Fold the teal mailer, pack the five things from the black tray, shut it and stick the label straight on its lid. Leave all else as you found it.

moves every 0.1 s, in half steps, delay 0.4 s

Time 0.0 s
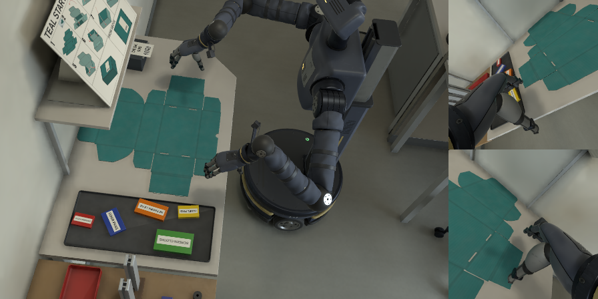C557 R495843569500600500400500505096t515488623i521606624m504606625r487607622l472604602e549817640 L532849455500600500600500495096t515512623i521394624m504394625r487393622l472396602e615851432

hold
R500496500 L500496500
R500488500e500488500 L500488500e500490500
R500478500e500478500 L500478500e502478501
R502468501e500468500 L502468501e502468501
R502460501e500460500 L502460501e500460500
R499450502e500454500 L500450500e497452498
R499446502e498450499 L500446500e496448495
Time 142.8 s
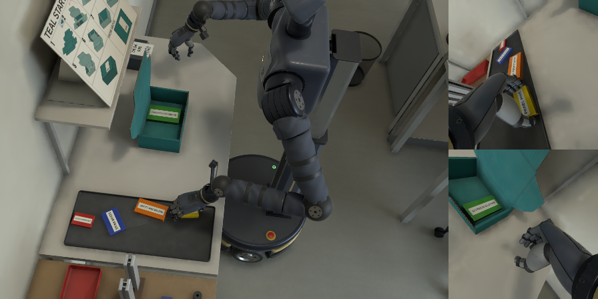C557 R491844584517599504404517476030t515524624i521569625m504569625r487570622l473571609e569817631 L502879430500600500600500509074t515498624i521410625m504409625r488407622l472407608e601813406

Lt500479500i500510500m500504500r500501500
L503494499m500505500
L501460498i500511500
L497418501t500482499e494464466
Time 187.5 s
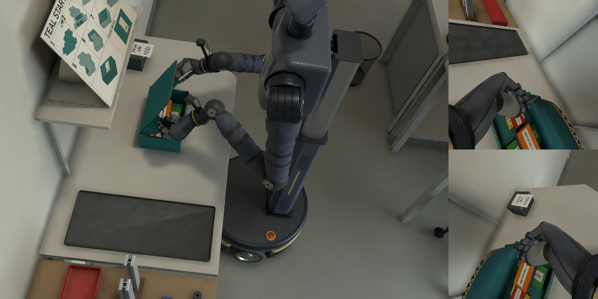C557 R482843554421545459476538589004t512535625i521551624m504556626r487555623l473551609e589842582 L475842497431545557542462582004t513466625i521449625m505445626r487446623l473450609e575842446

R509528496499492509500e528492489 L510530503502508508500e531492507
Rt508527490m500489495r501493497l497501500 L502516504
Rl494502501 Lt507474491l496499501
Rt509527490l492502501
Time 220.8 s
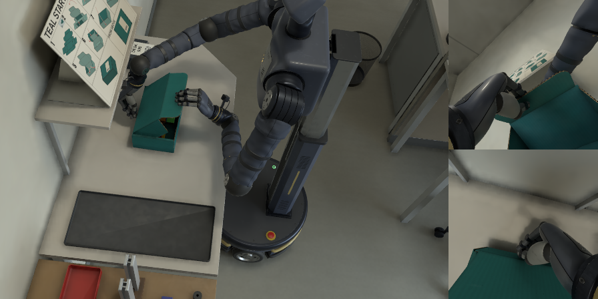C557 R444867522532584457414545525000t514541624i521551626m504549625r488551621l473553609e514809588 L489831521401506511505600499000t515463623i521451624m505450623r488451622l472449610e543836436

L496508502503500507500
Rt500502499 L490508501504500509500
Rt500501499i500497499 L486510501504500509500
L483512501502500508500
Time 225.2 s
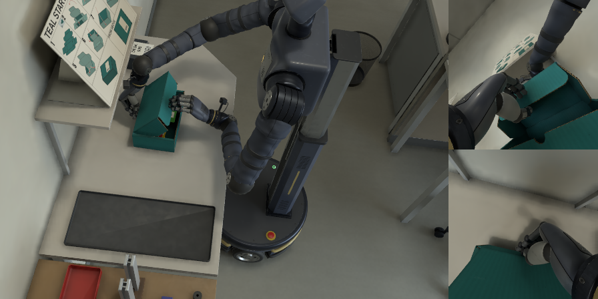C557 R447866522532585457414545525000t514552618i523548625m504550625r488551622l473552609e515810589 L484846522404527510527596497030t515477624i521430625m504433624r487429621l472427609e545837438

Rr500499500 L514520497496500472500
Rt496490502i502503501l499501500 L511522497496500475500i500504500m500501500
L510522499497500482500i500503500m500502500e504500498
Ri502504501m500501500 L505516499499500490500i500501500m500503500
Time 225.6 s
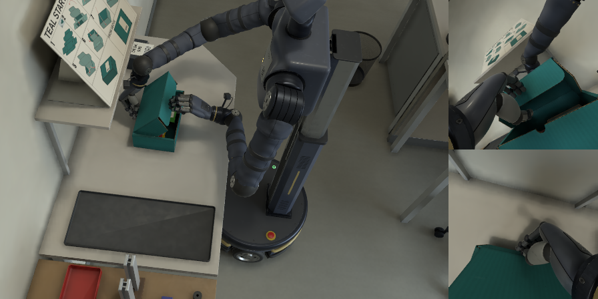C557 R447866522532585457414545525000t514552618i524548625m504550625r488552622l473553609e515810589 L487849522413548510548588495045t515481624i521421625m504422625r487424621l472422609e548837436

Rt495491502
Rt495491502i502505502
hold
R500498500t495491503 Li500499500
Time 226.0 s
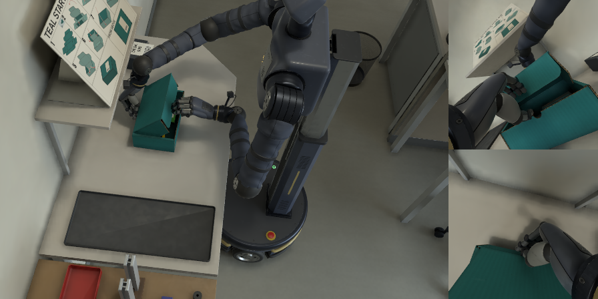C557 R447866522532585457414545525000t515551617i524547625m504549625r488552622l472554609e515810589 L490853522421561509560579493042t515482624i521426625m504423625r487424621l472422609e551838435

R496486500i501499500m500500502
R493474500i500497499m500500501
R496466500i500501500m500502501
R502466501i500498499m500501500
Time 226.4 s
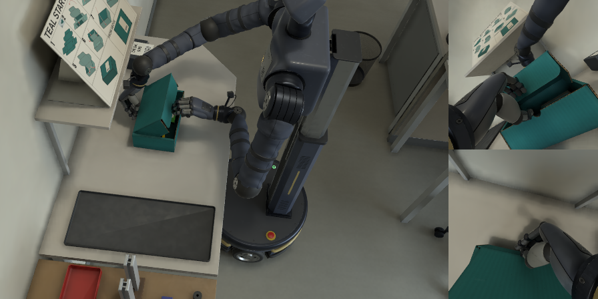C557 R447866522532585457414545525000t515549617i526551626m504548624r488552622l472554609e515810589 L490854522422561509561579494041t515482624i521426625m504425625r487424621l472422609e551838435

R516464500i500502501m500503501
R530462497
R543458495i500503501 Li500499501
R547454495
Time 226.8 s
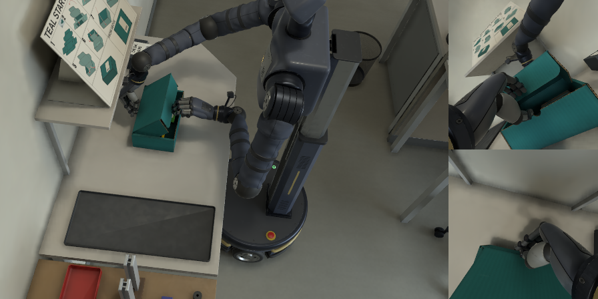C557 R446861522532585457414545525000t515547617i526550625m504547624r488551622l472554609e514809589 L490854522422561509561579494042t515482624i521425625m504425625r487424621l472422609e551838435

R544456496
R540464496
R530480497 L499504502
R523496497e503498511 L500508500
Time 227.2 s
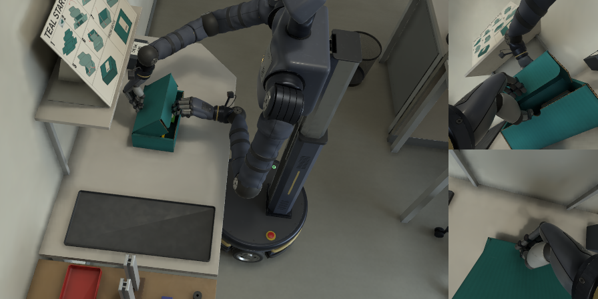C557 R453852522531585457414545525000t515547617i526551626m504547624r488551622l472554609e515808594 L490854522422561509561579494042t515482624i521425626m504425625r487424621l472422609e551838435

R517506499 L500510500i500497500
R513510498 L500510500
R508510498 L500506500i500495500
Li500494500m500499500
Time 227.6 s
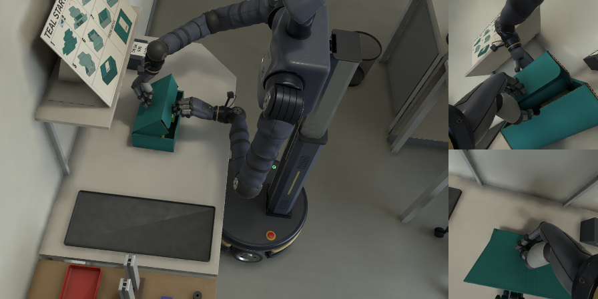C557 R460845521531585457414545525000t515547617i526551626m504547624r488552622l472554609e517808598 L490854522422562509561579494041t515482624i521427626m504425625r487424621l472422609e551838435

Ri499499500 Li500494500
R503504499 Li500493500
L497500501
R505508499 L497506501i500494501m500499500
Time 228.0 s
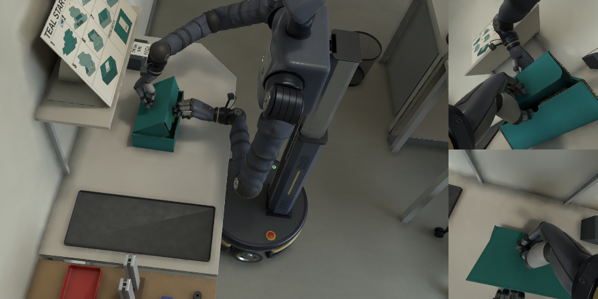C557 R462846521532585457414545525000t515547617i526551626m504547624r488553622l472554609e517809599 L491856521422562509561579493040t515482624i521427625m504426625r487424621l472422609e551838435

R508514498 L500512500
R510516499 L502514501i501494501
R511516497 L502516501
R511518497 L502514501
R511518497 L502512501i500494501
